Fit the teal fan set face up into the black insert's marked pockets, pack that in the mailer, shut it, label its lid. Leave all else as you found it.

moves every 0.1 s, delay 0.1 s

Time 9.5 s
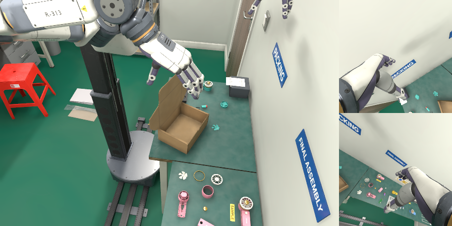C546 R501589355500600500597500477096t515488623i521606624m504606625r487607622l472604602e399556366 L585584447500600500403500523096t515512623i521394624m504394625r487393622l472396602e546569528

B498517466
B498514471
B498511477
B499508483
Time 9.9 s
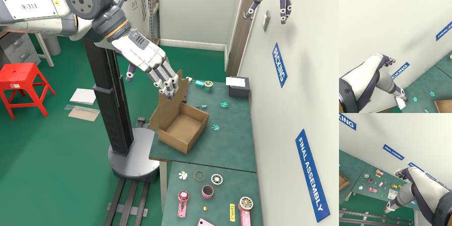C546 R488589356500600500595500467096t515488623i521606624m504606625r487607622l472604602e387556378 L582584439500600500405500532096t515512623i521394624m504394625r487393622l472396602e550569523

B499505489
hold
hold
hold
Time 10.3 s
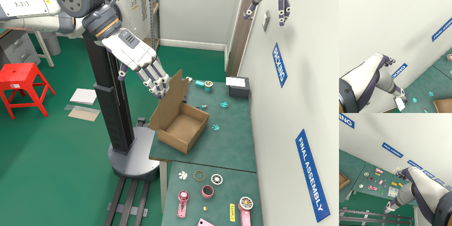C546 R484589356500600500594500465096t515488623i521606624m504606625r487607622l472604602e383556383 L580584437500600500406500535096t515512623i521394624m504394625r487393622l472396602e552569522

hold
hold
hold
hold
Li498500500m500512501r500507501l500501501
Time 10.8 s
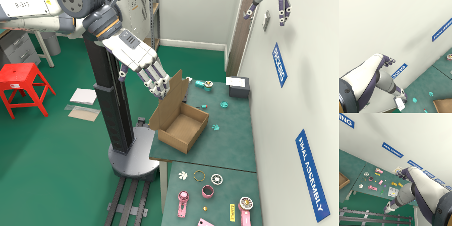C546 R484589356500600500594500465096t515488623i521606624m504606625r487607622l472604602e383556382 L580584437500600500406500535096t515512623i521394624m504394625r487393622l472396602e552569522

Li496500500m500543488r500533498l502518507
Li495500500m501559464r502561474l505549500
Lm502544454r502555453l507563474
Li498500500m502520465r504531452l505544454
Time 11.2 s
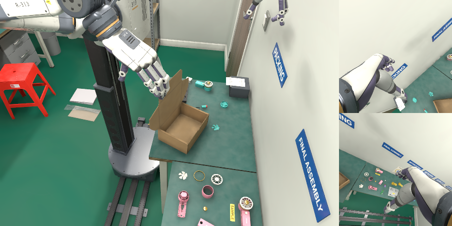C546 R484589356500600500594500465096t515488623i521606624m504606625r487607622l472604602e383556382 L580584437500600500406500535082t515512623i517394624m504436613r486429618l473417609e552569522

Lr502506471
Lm500502493r500501488l501501482
Lm500501495r500500494l501499493
L499505501500501500500t500490501i500510501m500500497
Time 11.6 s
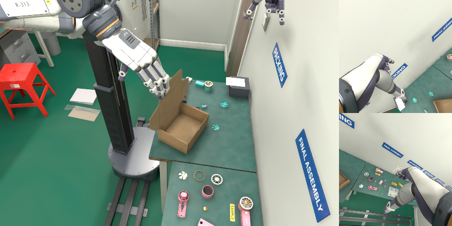C546 R484589356500600500594500465096t515488623i521606624m504606625r487607622l472604602e383556382 L580584437500600500406500535072t515512623i516395624m506456578r490459569l478461564e552569522

L497515505500503500500t500488501i500511501l500499497
L495527510500506500500t500487501i500513500
L493540514500509500500t500490497i499513490
L491549517500510500500t500489490i500514484
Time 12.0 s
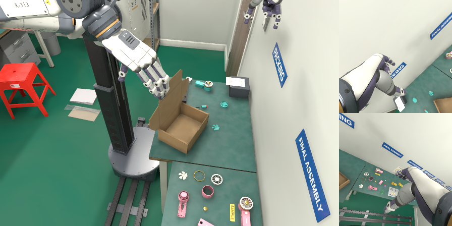C546 R484589356500600500594500465096t515488623i521606624m504606625r487607622l472604602e383556382 L579590438500600500408500539054t515501624i516406625m506456575r490460566l479461560e554573526

L491551517500511500500t501487483i501511484e510533532
L490551517500511501500i502510491e507531531
L490551517500511501500t501489491i502510497e505531531
L489551517500511500500t500489497i500505500e502530530
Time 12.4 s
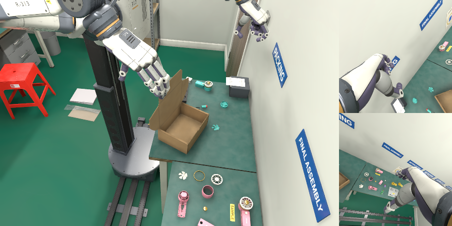C546 R484589356500600500594500465096t515488623i521606624m504606625r487607622l472604602e383556382 L575611446500600500415500553031t517486610i516423608m506456575r490460566l478461560e558587539

L490550517500511500500i500505500
L490550517500511500500t500501499i500503499m500500499l500500499
L490551517500511501500i500502500m500500499
L490551517500511501500t500501500m500501500
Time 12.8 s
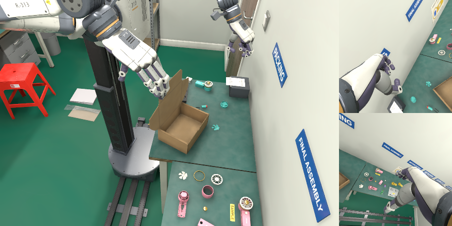C546 R484589356500600500594500465096t515488623i521606624m504606625r487607622l472604602e383556382 L570632453501600500425500566017t517476607i517431607m506456574r490460566l478461560e558600551

L491551517500511500500t500498500m500500501l501500500
L490550517500511500500t500496500e491522525
L490551517500511500500t500499499i500502499m500499500e490520524
L490551517500511500500t500498500i500501500e489520523
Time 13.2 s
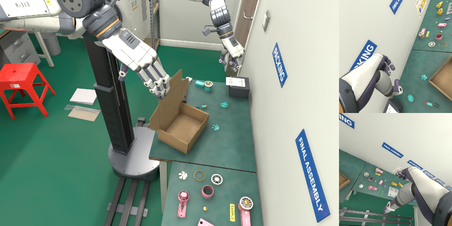C546 R484589356500600500594500465096t515488623i521606624m504606625r487607622l472604602e383556382 L566653460500600500436500577018t517477606i517431608m506457575r490460566l479461559e555611562

L490552517500511500500i500502500m500500499e488522522
L490551517500511500500t500496499i500503499m500500497r500500497l500500498e488519520
L490552518500511500500t501499500i500499500m500501500r500500501l500501500e488517518
L491551517500511500500m500500501r500500501l500500501e489515516
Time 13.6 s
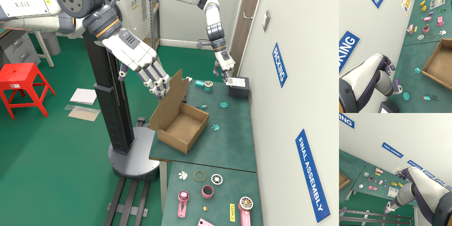C546 R484589356500600500594500465096t515488623i521606624m504606625r487607622l472604602e383556382 L562675467500600500450500586015t517475606i517433607m506456573r490460565l479461559e550619571

L490551517500511500500t500501501e489515513
L490551517500510500500e490514511
L490551517500510500500
L490550517500511500500
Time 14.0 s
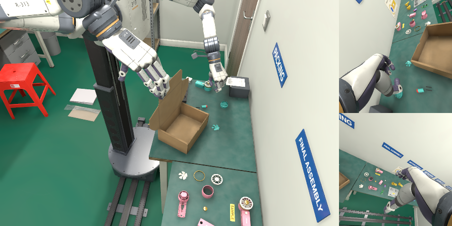C546 R484589356500600500594500465096t515488623i521606624m504606625r487607622l472604602e383556382 L557697474500600500464500593015t517474607i517431608m506456574r490460566l479461560e545626576

L490550517500511500500
L491550516499510500500
L492549515500509500500
L493542512500507500500
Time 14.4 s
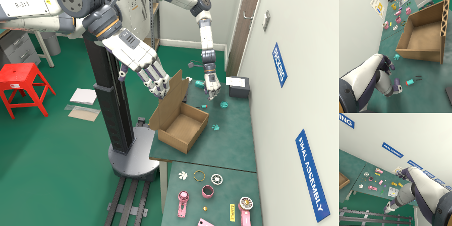C546 R484589356500600500594500465096t515488623i521606624m504606625r487607622l472604602e383556382 L553718481500600500479500598015t517474607i517431608m506456574r490460566l479461560e542631577

L496530506500504500500
L499517501
hold
hold
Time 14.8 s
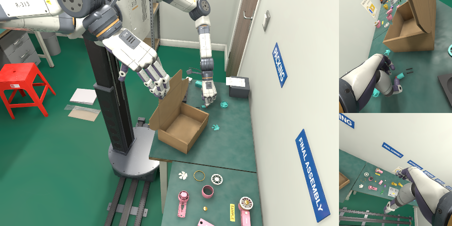C546 R484589356500600500594500465096t515488623i521606624m504606625r487607622l472604602e383556382 L551732484500600500486500599015t517474607i517431608m506456574r490460566l479461560e541635574

L501500500
hold
L500500500
L500501500
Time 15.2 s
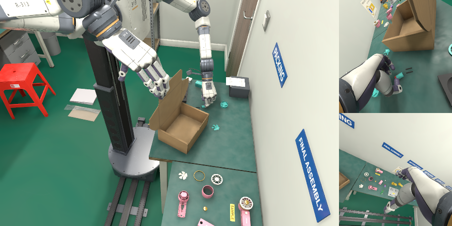C546 R484589356500600500594500465096t515488623i521606624m504606625r487607622l472604602e383556382 L551732484500600500485500599015t517474607i517431608m506456574r490460566l479461560e541635573

L501505500
L502510499500501500500
L502514498
L501515498
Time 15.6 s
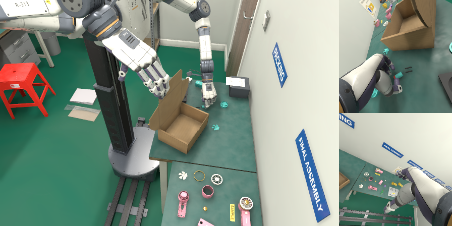C546 R484589356500600500594500465096t515488623i521606624m504606625r487607622l472604602e383556382 L552735484500600500486500599015t517474607i517431608m506456574r490460566l479461560e541636572

L500513500500500501500
L500510500
L501507500
hold
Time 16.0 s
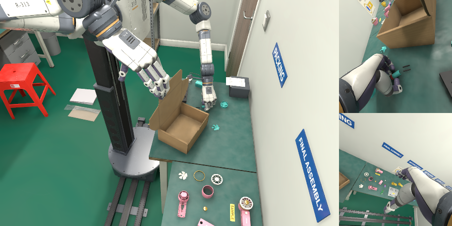C546 R484589356500600500594500465096t515488623i521606624m504606625r487607622l472604602e383556382 L552740483499600500486500599015t517474607i517431608m506456574r490460566l479461560e542637568

L499502500
hold
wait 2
Lt501495500i501505500
hold
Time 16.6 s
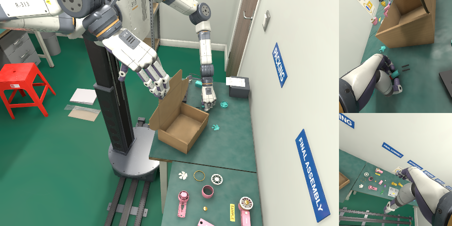C546 R484589356500600500594500465096t515488623i521606624m504606625r487607622l472604602e383556382 L552741483499600500486500599015t517474607i517431608m506456574r490460566l479461560e542637567

Li500505500
Lt500498500i500505500
Li500505500
Lt500499500i501505500
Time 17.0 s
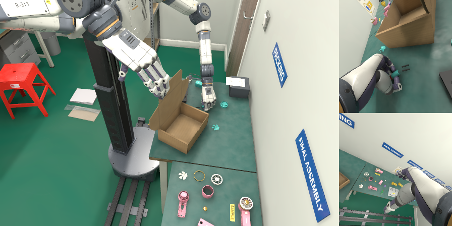C546 R484589356500600500594500465096t515488623i521606624m504606625r487607622l472604602e383556382 L552741483499600500486500599008t518469607i518437608m506456574r490460566l479461560e542637567

Lt500497500i501505500
Lt500501499i500501499
Lt500498498i500502498m500500499r500500498l500500499
Lt500497498i500503498m500500497r500500497l500500497
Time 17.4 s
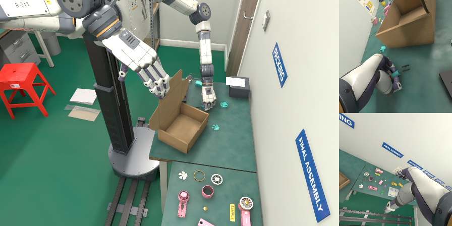C546 R484589356500600500594500465096t515488623i521606624m504606625r487607622l472604602e383556382 L552741483499600500486500599005t518469607i518441608m506456574r490460566l479461560e542637567

Ll501500497
Lt500497499i500504499m500500497r500500497
Li501505498m500500497r500500497l501499498
Lt500497499m500500497l500500498
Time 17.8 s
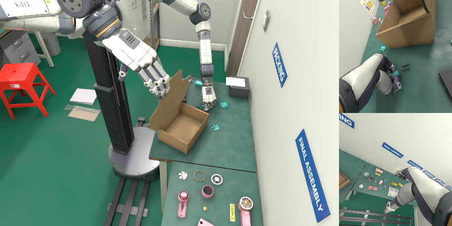C546 R484589356500600500594500465096t515488623i521606624m504606625r487607622l472604602e383556382 L552741483499600500486500599004t518467606i518441608m506456571r490460563l479461557e542637568

Lm500500497r500500497l500500498
L500497500m500500497l500500498
L500492500
L499485502500499500500m500500497r500499498l500499498
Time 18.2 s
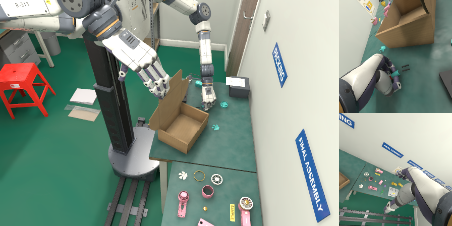C546 R484589356500600500594500465096t515488623i521606624m504606625r487607622l472604602e383556382 L552740483499600500486500599004t518467606i518441608m506456567r490460560l479460554e542637568

L495478505500495500500
L489479510500490500500
L484486515500486500500m500499500r500499499
L481494519500483500500
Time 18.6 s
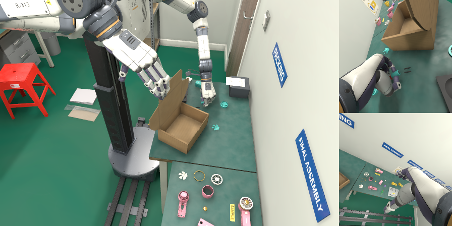C546 R484589356500600500594500465096t515488623i521606624m504606625r487607622l472604602e383556382 L550733485499600500479500598004t518467606i518441608m506456564r490459558l478459553e537639577

L480498520500481500500
L481499519500480500500
L480499519500480500500
L480499519500481499500e467511519
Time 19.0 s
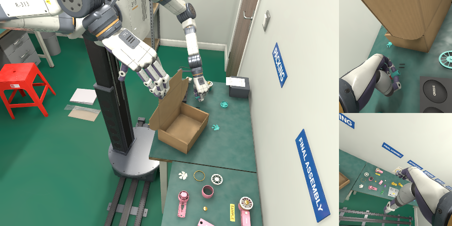C546 R484589356500600500594500465096t515488623i521606624m504606625r487607622l472604602e383556382 L541731493499600500454500589004t518467606i518441608m506455565r490458558l478459552e521647589

L480499519500481499500
L480499519500481500500
L479499519500481500500
L479499519500481500500
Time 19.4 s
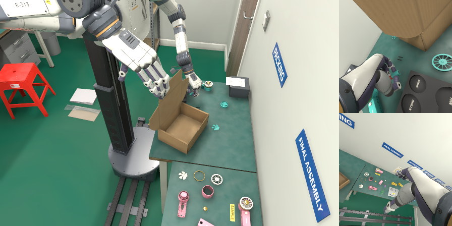C546 R484589356500600500594500465096t515488623i521606624m504606625r487607622l472604602e383556382 L533730501499600500431500573004t518467606i518441608m506455565r490458558l478459552e508651596

L479500519500481500500
L479500519500481500500
L479499519501480500500
L479499519501481500500e475502506
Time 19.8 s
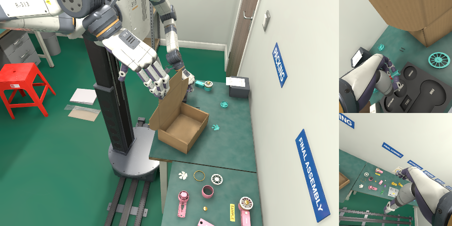C546 R484589356500600500594500465096t515488623i521606624m504606625r487607622l472604602e383556382 L524730509499600499414500551004t518467606i518441608m506455565r490458558l478459552e494653601

L480499519500481500500e477501505
L480502518500482500500
L482506516500483500500
L487510512501488500500
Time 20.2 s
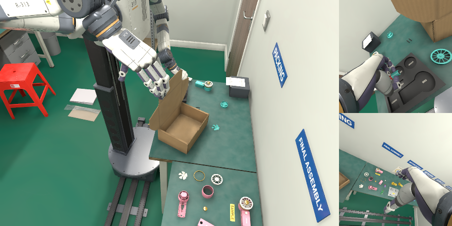C546 R484589356500600500594500465096t515488623i521606624m504606625r487607622l472604602e383556382 L515730517500600499403500525004t518467606i518441608m506455565r490458558l478459552e484654603

L493512507501494500500
L498510502
hold
hold
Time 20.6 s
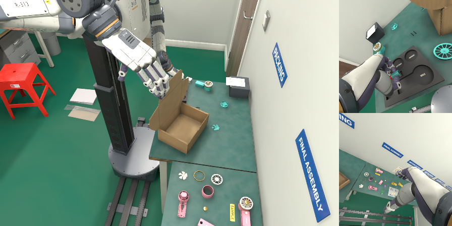C546 R484589356500600500594500465096t515488623i521606624m504606625r487607622l472604602e383556382 L512734521500600499401500514004t518467606i518441608m506455565r490458558l478459552e478655602

hold
hold
L501503499500499500500
L501505499500498501500
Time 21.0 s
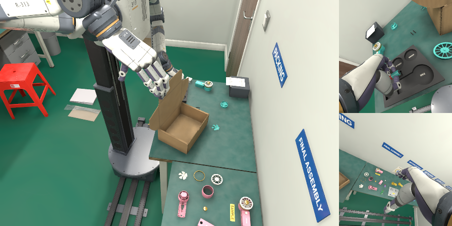C546 R484589356500600500594500465096t515488623i521606624m504606625r487607622l472604602e383556382 L512734521500600500401500514004t518467606i518441608m506455565r490458558l478459552e478656602

L500506499
L500505500
hold
hold
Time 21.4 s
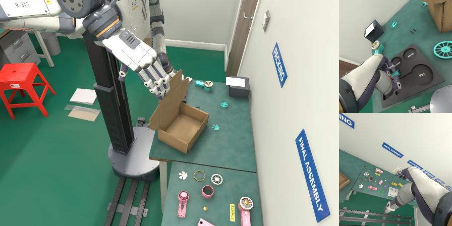C546 R484589356500600500594500465096t515488623i521606624m504606625r487607622l472604602e383556382 L512737520499600500401499512004t518467606i518441608m506455565r490458558l478459552e478657601

hold
Lt500499499i500502499
Lt501500500i500501500
Lt500502500i500498500
Lt500505500i500496500
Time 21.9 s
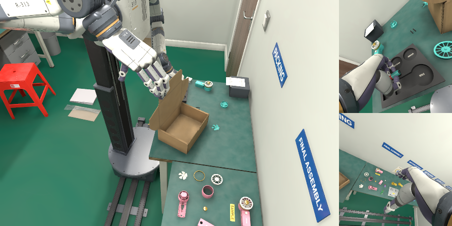C546 R484589356500600500594500465096t515488623i521606624m504606625r487607622l472604602e383556382 L512737520499600499401499512005t518468607i518440608m506455565r490458558l478459552e478657601

Lt499507501i499493499m500501502r500500502l500500502
Lt499504500m500501505r500502503l500501504
Lt500501500m500500506r500501506
Lt500499499i500499500m500500506l500500503
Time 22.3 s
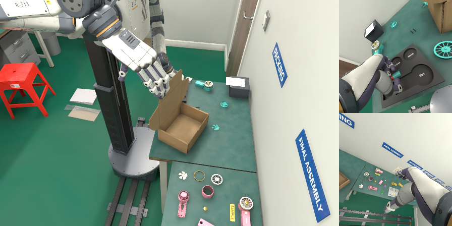C546 R484589356500600500594500465096t515488623i521606624m504606625r487607622l472604602e383556382 L512737520499600499401499512014t517474607i517434608m506456568r490460560l478460555e478657601

Li500501500m500500504r500500504l500500502
Lt500499500i500501500m500501503
Lm500500502r500500502l500500501
Ll501500501
hold
L500496500t499511500i499488500
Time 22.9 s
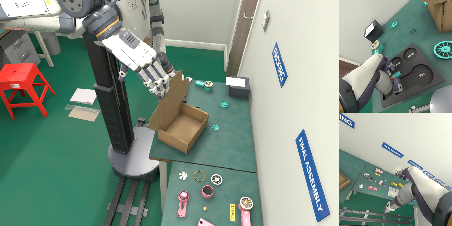C546 R484589356500600500594500465096t515488623i521606624m504606625r487607622l472604602e383556382 L512737520499600499401499512012t517472607i517434608m506456574r490460565l478460558e478657601

L500490500t498512501l500501501
L504481496499502500500t499510500
L510473490499505500500e514495504
L520470481499509500500e524497500
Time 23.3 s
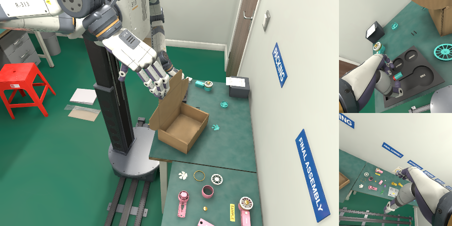C546 R484589356500600500594500465096t515488623i521606624m504606625r487607622l472604602e383556382 L512732520499600499401499513028t516483607i516423608m506456574r490460566l479461559e478656602

L529475472498514501500e531499494
L536478466497517501500e536501489
L538479465497518501500e538500487
L537482463497518501500e539500483
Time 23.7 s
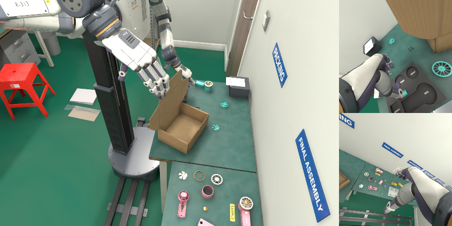C546 R484589356500600500594500465096t515488623i521606624m504606625r487607622l472604602e383556382 L524721509498600497405499531030t516484607i516422608m506456574r490460566l479461559e490655600

L536486461497518501500e539499479
L534490458497518502500
L532495456497518502500
L530501455497517502500
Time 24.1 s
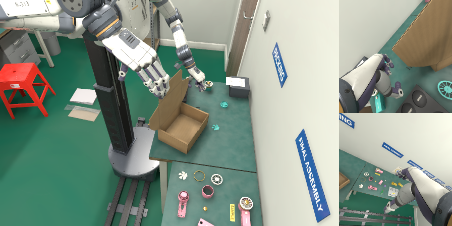C546 R484589356500600500594500465096t515488623i521606624m504606625r487607622l472604602e383556382 L539715493495600494416499555030t516484607i516422608m506456574r490460566l479461559e507655591

L528506453497517502500
L526510452498516502500
L524514452498516501500
L521517452498516501500
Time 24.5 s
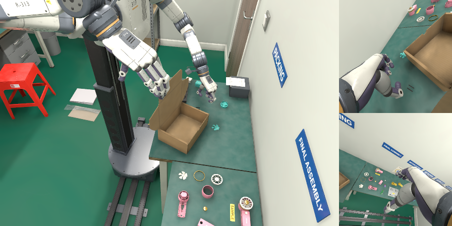C546 R484589356500600500594500465096t515488623i521606624m504606625r487607622l472604602e383556382 L551717474490599493432499574030t516484607i516422608m506456574r490460566l479461559e521655575

L520518453498515502500
L520519454498514502500
L520521457498514502500
L515520468499510501500
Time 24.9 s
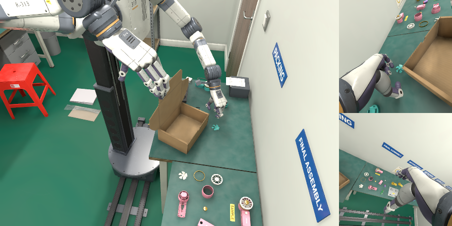C546 R484589356500600500594500465096t515488623i521606624m504606625r487607622l472604602e383556382 L560725454486599493451499587030t516484607i516422608m506456574r490460566l479461559e532653554

L508519484499505500500
L501515497
hold
hold
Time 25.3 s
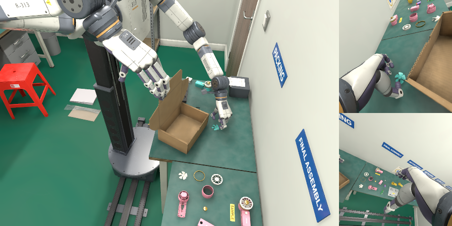C546 R484589356500600500594500465096t515488623i521606624m504606625r487607622l472604602e383556382 L564732445484598493459500591030t516484607i516422608m506456574r490460566l479461559e533652539

hold
hold
L500506499
L499512500
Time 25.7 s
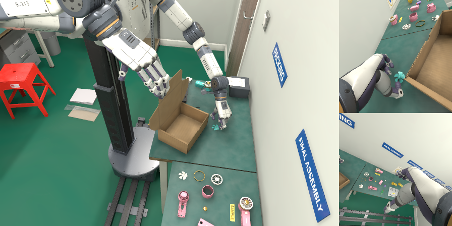C546 R484589356500600500594500465096t515488623i521606624m504606625r487607622l472604602e383556382 L564733445484598493459500591030t516484607i516422608m506456574r490460566l479461559e533652539

L499517500
L499519501
L499516500
L500510500
